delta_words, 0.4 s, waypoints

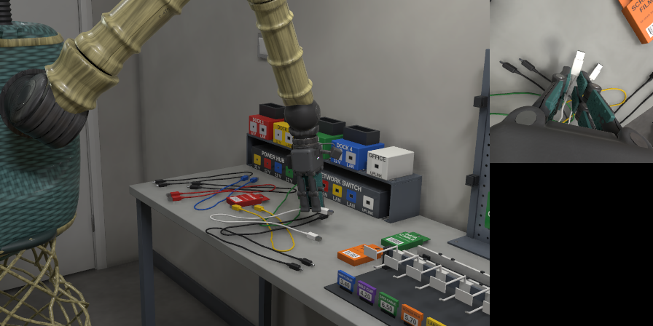R 172 541 1536, 13 99 -7, -45 0 -89, 14. Base. Camera 1413, 0 27 96, 100 0 0

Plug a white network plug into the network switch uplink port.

R right 57 away 8 ccw 32 tipright 2 close 14 B500500500
